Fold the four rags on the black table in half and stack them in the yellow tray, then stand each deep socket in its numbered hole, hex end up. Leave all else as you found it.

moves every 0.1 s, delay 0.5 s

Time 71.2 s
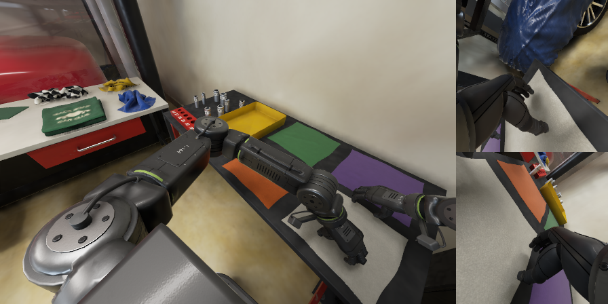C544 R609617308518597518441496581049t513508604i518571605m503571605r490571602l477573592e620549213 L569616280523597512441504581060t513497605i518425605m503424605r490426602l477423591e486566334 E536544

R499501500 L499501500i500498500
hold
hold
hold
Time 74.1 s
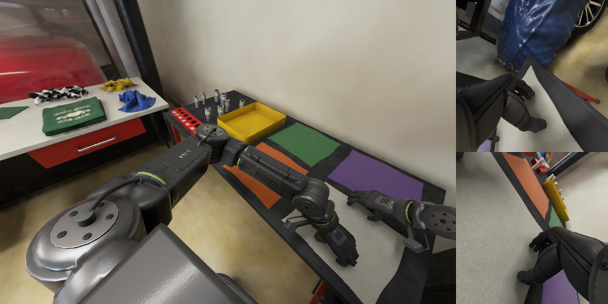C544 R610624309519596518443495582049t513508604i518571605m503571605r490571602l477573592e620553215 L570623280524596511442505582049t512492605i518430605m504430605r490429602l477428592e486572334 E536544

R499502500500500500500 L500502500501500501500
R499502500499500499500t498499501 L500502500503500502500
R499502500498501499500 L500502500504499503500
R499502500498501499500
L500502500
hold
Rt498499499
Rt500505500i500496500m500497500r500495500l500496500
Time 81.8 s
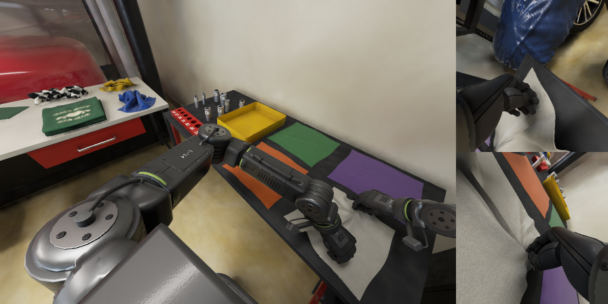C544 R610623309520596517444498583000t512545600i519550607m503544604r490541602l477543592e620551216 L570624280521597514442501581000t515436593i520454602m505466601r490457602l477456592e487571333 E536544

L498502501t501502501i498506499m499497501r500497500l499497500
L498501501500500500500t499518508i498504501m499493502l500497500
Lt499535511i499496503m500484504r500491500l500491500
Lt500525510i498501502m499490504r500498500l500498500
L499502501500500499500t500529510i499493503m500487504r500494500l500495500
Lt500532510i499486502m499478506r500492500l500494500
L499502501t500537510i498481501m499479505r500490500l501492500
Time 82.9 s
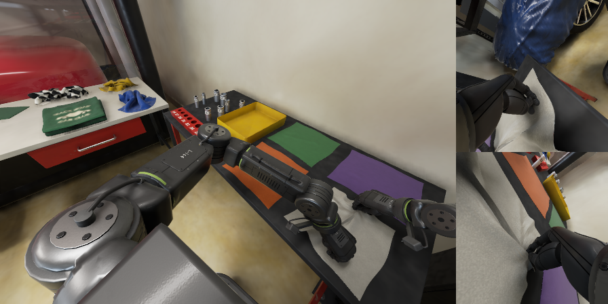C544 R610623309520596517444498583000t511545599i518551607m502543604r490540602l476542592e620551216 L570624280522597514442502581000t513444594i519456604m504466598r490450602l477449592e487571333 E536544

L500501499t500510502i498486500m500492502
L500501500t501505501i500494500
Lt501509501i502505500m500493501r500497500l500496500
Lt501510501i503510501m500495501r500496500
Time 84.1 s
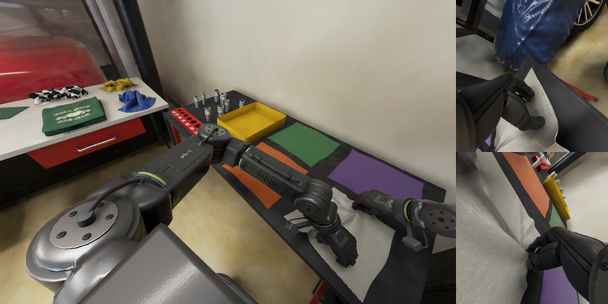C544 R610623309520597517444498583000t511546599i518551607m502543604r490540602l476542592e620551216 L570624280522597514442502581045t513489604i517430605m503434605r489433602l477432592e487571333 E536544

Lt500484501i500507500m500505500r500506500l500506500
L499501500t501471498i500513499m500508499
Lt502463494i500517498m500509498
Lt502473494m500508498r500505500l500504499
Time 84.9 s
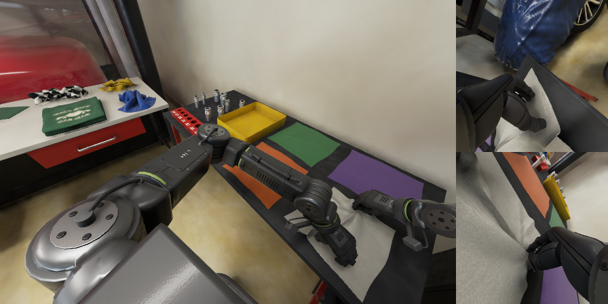C544 R610623309520596516444498583000t511545599i518551607m502543604r490540602l476542592e620551216 L570624280522597514442502581036t513484604i517435605m503436605r489435602l477433592e487571333 E536544

Li501482500r500495499
Rr500499500l500499500 Lt500508500i501488500
L499501500
Lt501506500i500503500r500499500
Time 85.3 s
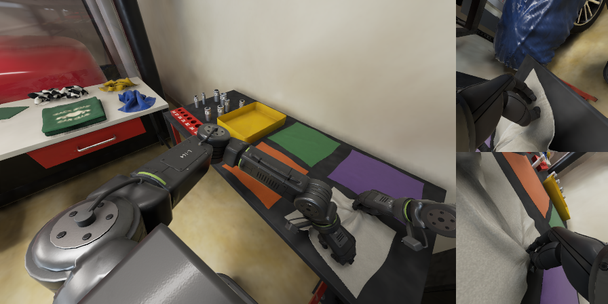C544 R610623309520597516444498583000t511549598i518550606m502542603r490540602l476542592e620551216 L570624280522597514442502581023t513476603i517442604m503439604r489437603l477436592e486571333 E536544

Lt501505500i500508500
Lt501505500i499509500
Li499508500
L499501500i500507501
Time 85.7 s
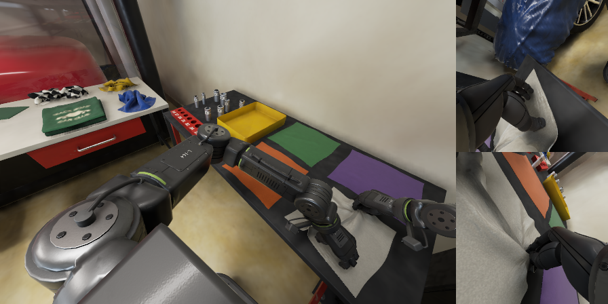C544 R610623309520596517444498583000t512549598i519550607m503543604r490540602l476542592e620551216 L570624280522597514442502581052t512490604i518421605m503430605r489430602l477428592e487571333 E536544

L501502499i500506501
L502502497t502502501
L503502495i500505500
L503502494
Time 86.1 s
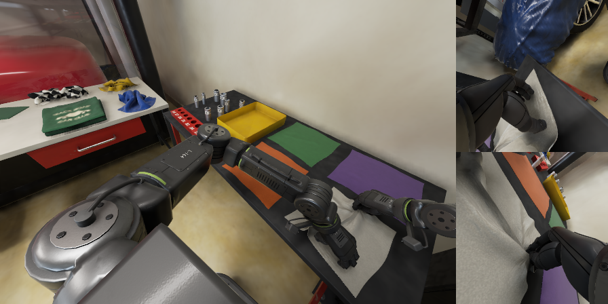C544 R610623309520596517444498583000t512549598i519550607m503543604r490539602l476541592e620551216 L570624280522597514442502581053t512493604i518426605m503430605r489429602l477428592e487571333 E536544

L504502493t501497500
L504501493t501495500
L504501492t501494500i501498500
L504501492t501494500i501495500
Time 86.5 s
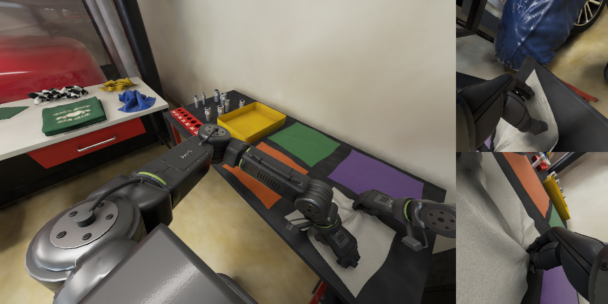C544 R610623309520596517444498583000t512549598i519550607m503543604r490539602l476541592e620551216 L571624279522597513442502581054t512496605i517430606m503430605r489429602l477428592e487571333 E536544

L504501492t501494500i501493501
L504501492t501494500i501492501
L504501492t501494500i501491501
L505502492i501490500
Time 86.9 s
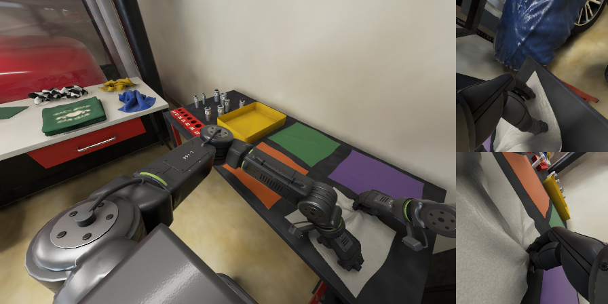C544 R610623309520596517444498583000t512549598i519550607m503543604r490539602l476541592e620551216 L572624277522597514442502581050t513496605i517437605m503430605r489429602l477428592e489572332 E536544

L505502492i501490500
L504501492i501489500
L503501493
Li500491499
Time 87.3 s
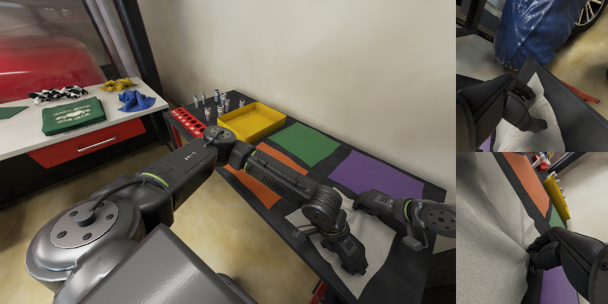C544 R610623309520596516444498583000t512549598i519550607m503543604r490539602l476541592e620551215 L573624275522597514442502581047t513492605i518435605m503430605r489429602l477428592e491572331 E536544

Lt500499499
Li500495499
Li500502500
Lt501498500i500506501
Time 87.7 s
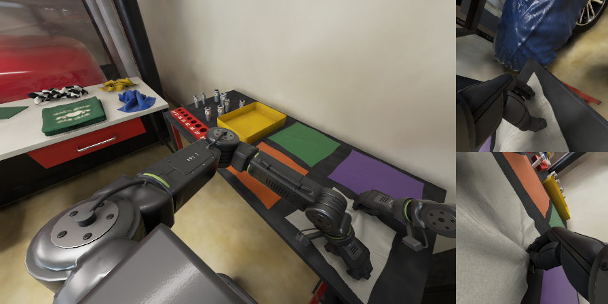C544 R610623309520596516444498583000t512549598i519550607m503543604r490539602l476541592e620551215 L575624273522597514442502581048t513491605i518430606m503430605r489429602l477428592e493572330 E536544

Li500507501
Li500507501
Li500507500
Li500507500
Lt500499501
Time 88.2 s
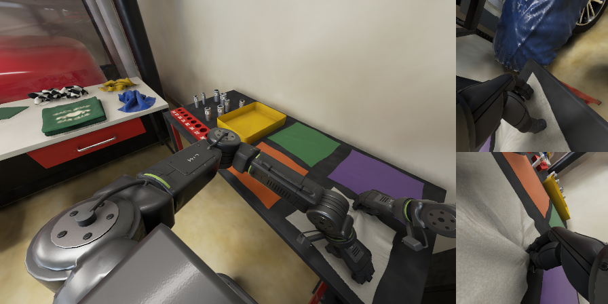C544 R610623309520596517444498583000t512549598i519550607m503543604r490539602l476541592e620551216 L575624273522597514442502581053t513492604i518423605m503430605r489429602l477428592e494572329 E536544

Lt500500501i500506500
L499499500
hold
L499497500500501501500i500502500
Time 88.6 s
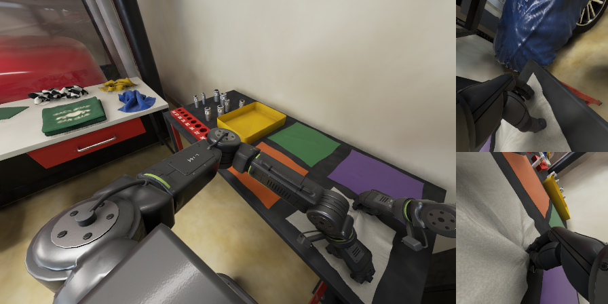C544 R610623309520596517444498583000t512549598i519550607m503543604r490539602l476541592e620551216 L575624273522597513442502581050t513491604i518427605m503430605r489429602l477428592e494572329 E536544

L499494500499501502500t500501500
L499490501498501503500i500499500
L499487502498501504500i500497500
L499486504498501505500
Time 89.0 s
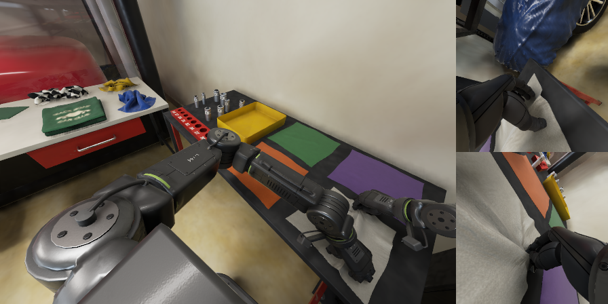C544 R610623309520596517444498583000t512549598i519550607m503543604r490539602l476541592e620551216 L575624273522597514442502581047t513491605i517431605m503430605r489429602l477428592e494572329 E536544

L497488507498500506500i500497500
L496491510497500507500
L495494513497500507500
L494497515496500507500
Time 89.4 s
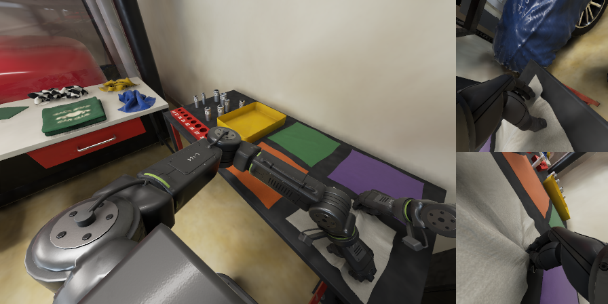C544 R610623309520596517444498583000t512549598i519550607m503543604r490539602l476541592e620551216 L575622273520597512442502582047t513491605i517433605m503430605r489429602l477428592e494571330 E536544

L494499516496500507500
L494500516496500507500
L495504514496500507500
L495507512496500506500
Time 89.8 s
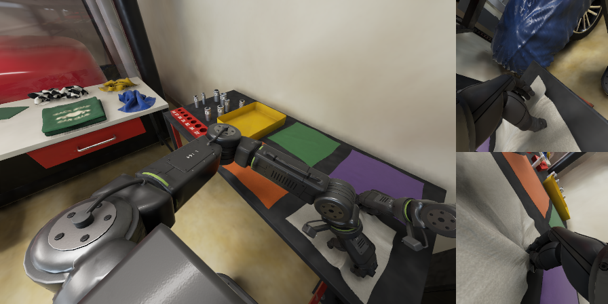C544 R610623309520596517444498583000t512549598i519550607m503543604r490539602l476541592e620551216 L574619274515598510443500582049t513491605i518430605m503430605r489429602l477428592e494569330 E536544

L496510508497500505500
L497511504498500504500
L499510502499500503500
L500508500499500502500
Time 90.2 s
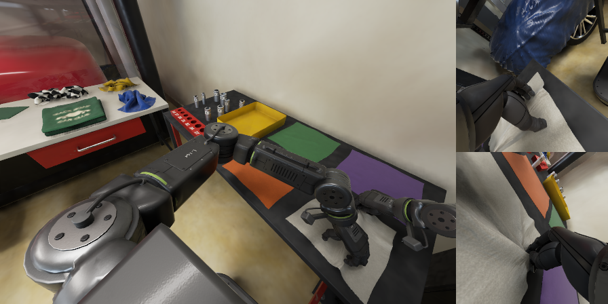C544 R610623309520596517444498583000t512549598i519550607m503543604r490539602l476541592e620551215 L572618280506600505443499582049t513491605i518429605m503430605r489429602l477428592e492569331 E536544

L500505500
hold
hold
hold
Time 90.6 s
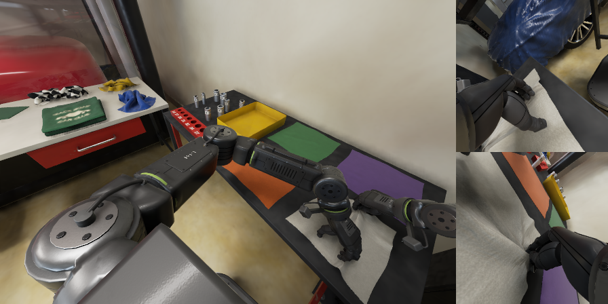C544 R610623309520596517444498583000t512549598i519550607m503543604r490539602l476541592e620551215 L571621282500600502443499582049t513491605i518429605m503430605r489429602l477428592e492571331 E536544

hold
hold
L499501500
L499502500
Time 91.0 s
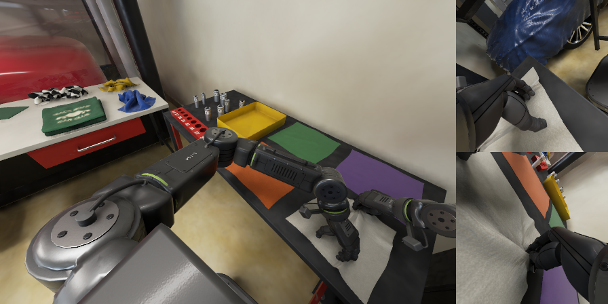C544 R610623309520596517444498583000t512549598i519550607m503543604r490539602l476541592e620551215 L571623282499600501443499582049t513491605i518429605m503430605r489429602l477428592e492572330 E536544

hold
L499503500
hold
L499503500
L499503500
hold
L499502500
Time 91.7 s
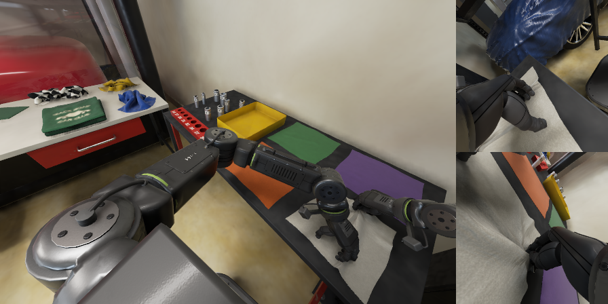C544 R610623309520596517444498583000t512549598i519550607m503543604r490539602l476541592e620551215 L571623282499600501443499582049t513491605i518429605m503430605r489429602l477428592e492572330 E536544

Lm501499500
hold
hold
Lt500501499
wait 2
Lm500499501
hold
Lt500500501
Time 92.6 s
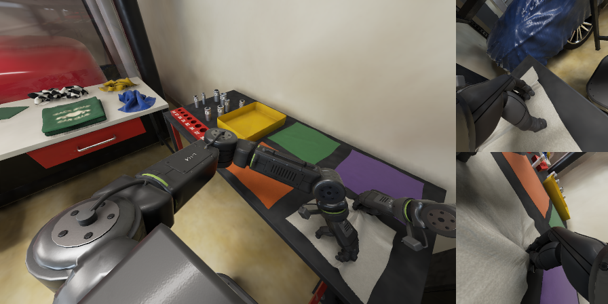C544 R610623309520596517444498583000t512549598i519550607m503543604r490539602l476541592e620551216 L571624282500600501443499582050t513492604i518429605m504429605r489429602l477428592e492573330 E536544

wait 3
L499502500500500500500
Lt500499499i500502500m500501500r500502500l500502500
Lt500494500i500504500m500502500r500506500l500506500
Lt501479497i500512499m500506499
L499501500t503466491i500519497m500511498r500506500l500505500
Lt503468490i500520496m500511498r500505500l500504500
Lt501483495i500516497m500510499r500508500l500508500
L499501500t499501502i500505500r500509500l500509500
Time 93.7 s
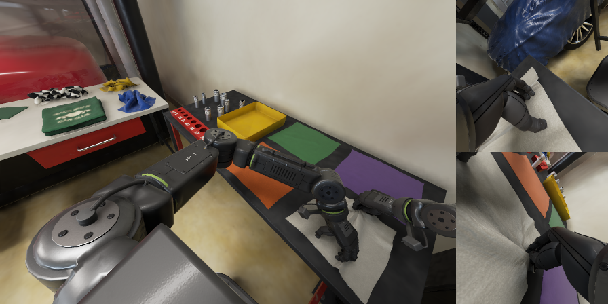C544 R610623309520596517444498583000t512549598i519550607m503543604r490539602l476541592e620551216 L571624282500600500443500582050t513492604i518430605m503430605r489430602l477429592e492573330 E536544

Lt499509505i500501501m500504501r500509500l500509500
L499502500t499509504i500500501m500503501r500507500l500507500
Lt499508503i500499501r500505500l500505500
Lt499506502i500498501
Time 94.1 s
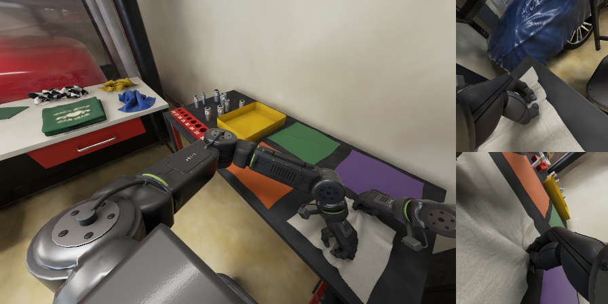C544 R610623309520596517444498583000t512549598i519550607m503543604r490539602l476541592e620551216 L571624282500600500443500582005t515461597i518447603m504440603r489437602l477436592e492573330 E536544

Lt500505502m500501501r500502500l500502500
Lt500504501i500497501
Lt500506501i500495501m500498501r500497500l500497500
Lt500511502i500490502m500494501r500491500l500491500
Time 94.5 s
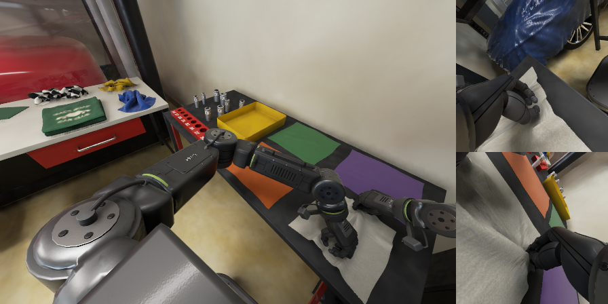C544 R610623309520596517444498583000t512549598i519550607m503543604r490539602l476541592e620551216 L571624282500600500443500582008t513468602i518449603m503445604r489447602l477446592e492573330 E536544

Lt500513501i500487501m500491501r500487500l500486500
L499502500t500514501i500487501m500490501r500488500l500488500
Lt499514501i500487501m500491501
Lt499512501i500488501m500492501
Lt500511500i500489501m500493501
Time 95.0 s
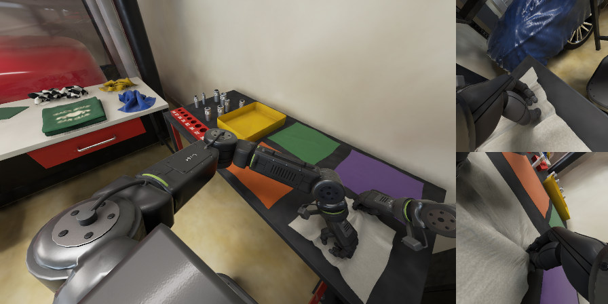C544 R610623309520596517444498583000t512549598i519550607m503543604r490539602l476541592e620551216 L571624282500600500443500582013t513472603i518449604m503445604r489449602l476448592e492573330 E536544

L499501500t500510500i500489501m500493501
Lt500510500i501490501
L499502500t500504501i501496501m500500501r500502500l500502500
Lt501492500i500505500m500502500r500505500l500505500
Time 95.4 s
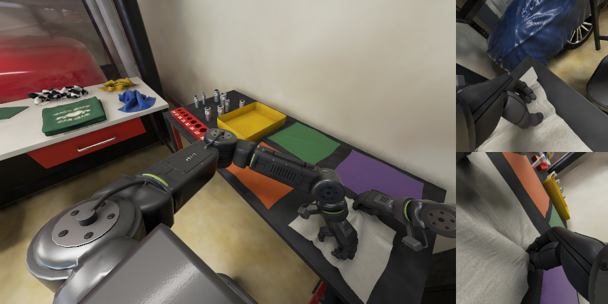C544 R610623309520596517444498583000t512549598i519550607m503543604r490539602l476541592e620551216 L571624282500600500443499582028t513480604i517441604m504439604r489437602l476435592e492573330 E536544

Lt502478495i500513498m500507499
L499502500t503466488i500519495m500510497
Lt503470488i500521495m500511498r500503500l501503500
Lt499516504i500497501m500500501r500499500l501499500
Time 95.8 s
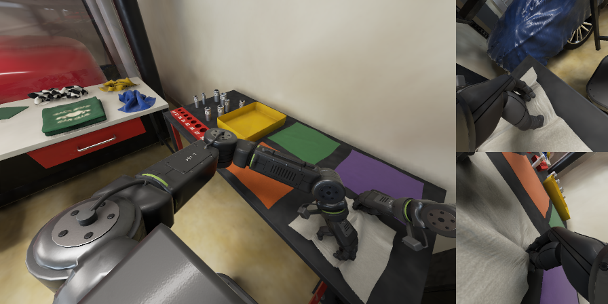C544 R610623309520596517444498583000t512549598i519550607m503543604r490539602l476541592e620551216 L571624282500600500443500582039t512485604i517435605m504433605r489435602l476433592e492573330 E536544

L499500500t498524508i500491503m500499502r500501500l500501500
L499501500t498522508m500498503
L499502499t499507502i500496502m500500502r500503500l500502500
Lt500497500i500498501m500499501r500506500l500505500
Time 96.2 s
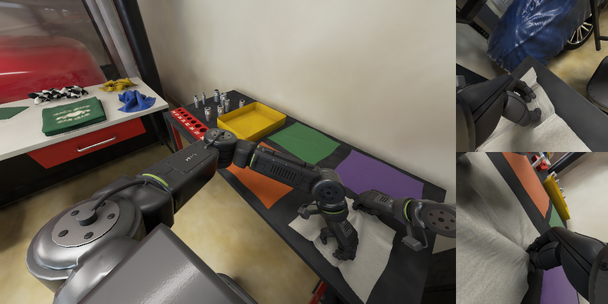C544 R610623309520596517444498583000t512549598i519550607m503543604r490539602l476541592e620551216 L571624282500600500443500582013t514466600i518442604m504439604r489439602l476438592e492573330 E536544

Lt501489498i500504500m500501500r500506500l500506500
Lt501485496i500506499m500502499
L499502500t501486495i500507498m500503499
Lt501485494i500510497m500505499r500502500l500502500
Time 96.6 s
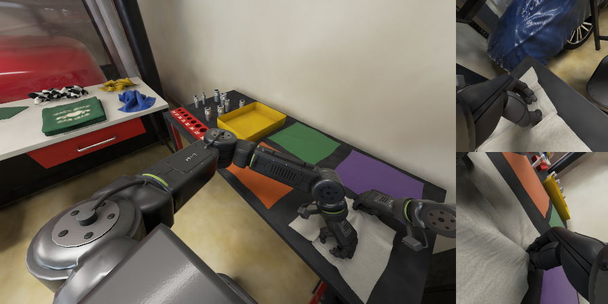C544 R610623309520596517444498583000t512549598i519550607m503543604r490539602l476541592e620551215 L571624282500600500443500582019t513476603i518445604m504443604r489440602l477439592e492573330 E536544

Lt499513504i500499501m500500501r500498500l500498500
R499499500500500500500 L499499500500500500500i500496502
Li500494502
Li500494502m500499501
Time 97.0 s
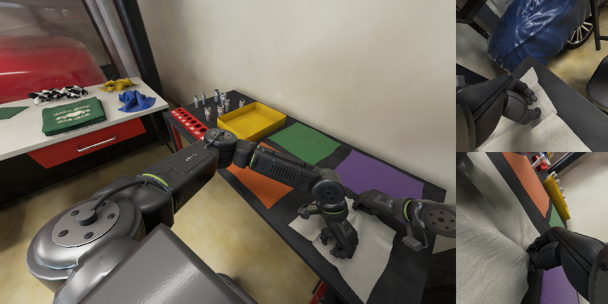C544 R610623309520596517444498583000t512549598i519550607m503543604r490539602l476541592e620551216 L571624282500600500443500582010t514468602i517446605m504444605r489446602l477445592e492573330 E536544

Lt499505501i500494502
Li500494502
Rt504513492i497478491m500494497 Lm499499501
Rt503506497i498483493m500496498 Lt500503500i500493501
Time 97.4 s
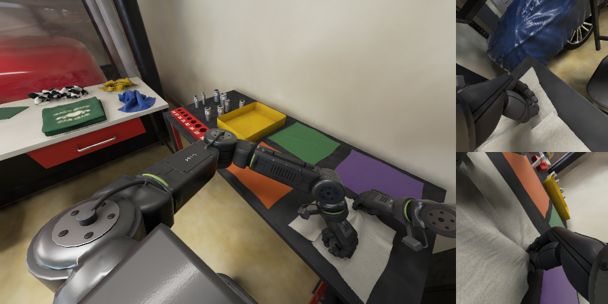C544 R610623309520596517444498583000t512549598i519550607m503543604r490539602l476541592e620551216 L571624282500600500443500582009t513469603i518449604m504446604r489446602l477444592e492573330 E536544

Rt502501500i498486495m500498499 Lt500502500m499500500
Rm501498499r500499500l501499500 Li501493501m500500499
Lm501500500
hold
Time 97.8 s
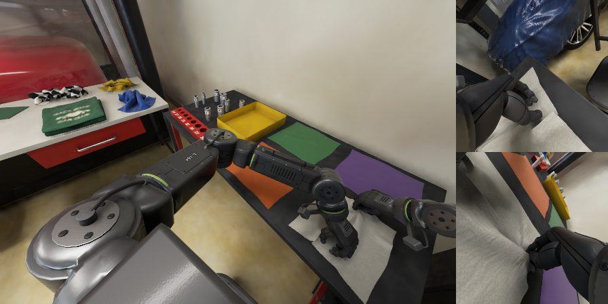C544 R610623309520597517444497583000t512549598i519550607m504542604r490539602l476541592e620551215 L571624282500600500443500582016t513476604i517447605m504445605r489445602l477443592e492573330 E536544

hold
L499500499t500500501
R499498500 L499498499
R499496500 L499496499
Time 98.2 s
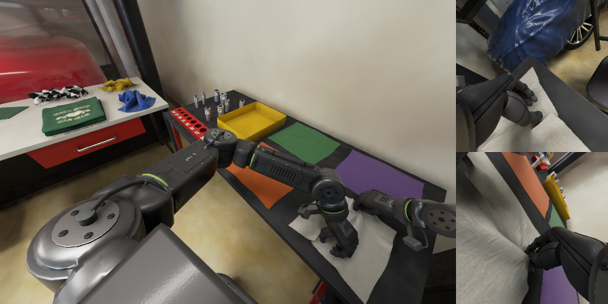C544 R610623309520597517444498583000t512548599i520548606m503542604r490539602l476541592e620551215 L571624282500600500443500582019t512477604i517446605m503446605r489445602l477443592e492573330 E536544

R499494500 L499494499t500499500i500496500
R499492499t502502499 L499492500t500499499i500499499
R498491499 L498490500t500500499i499502499m500499500r500499500l500499500
R498490499 L498489501t500503500i500501500m500497500r500497500l500497500
R498490500 L497489502t500503500i500501500
R499489500 L496489503t500508500i500495500m500492500r500492500l500492500
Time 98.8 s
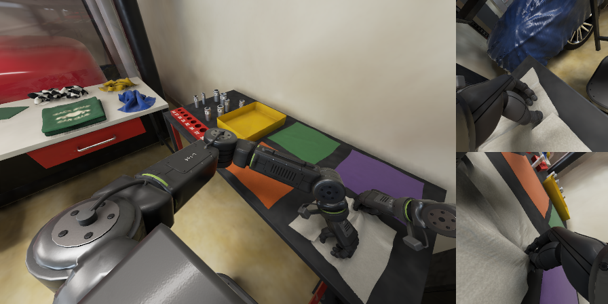C544 R610623309520597517444498583000t512548599i520548606m503543604r490538602l477540592e619551215 L571623282500600500443500582021t513477605i518442606m504445606r489445602l477443592e492573330 E536544

R499490500 L495490504t500502500i500499500m500498500r500498500l500498500
R499491500 L495491504t500506500i500495500m500494500r500494500l500494500
R498492500 L496492504t500501500i500499500m500499500r500499500l500499500
R498493500 L496494503t500507500i500493500m500493500r500494500l500493500
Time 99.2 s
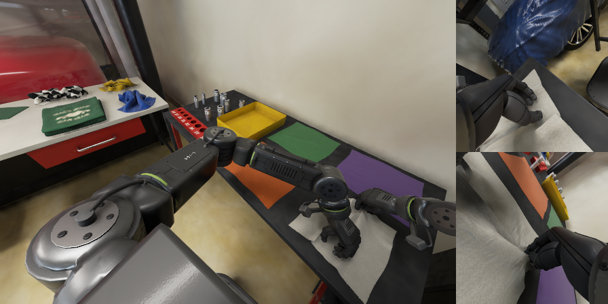C544 R610621309520597517444498583000t512548599i520548606m503543604r490538602l477540592e620550215 L571621282500600500443500582021t513477605i518442605m504444606r489444602l477442592e491571331 E536544

R499494500 L497495503t500508500i500492500m500492500r500492500l501494500
Lt500508500
Ll500496499
hold
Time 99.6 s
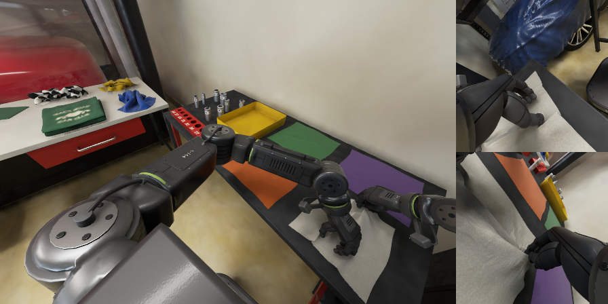C544 R610618309520597517444498583000t512548599i520547606m503543604r490538602l477540592e620549214 L570618283500600500443500582030t513482605i518439606m504439606r489439602l476437592e490570331 E536544

hold
Ll500499500
hold
Rt502502500
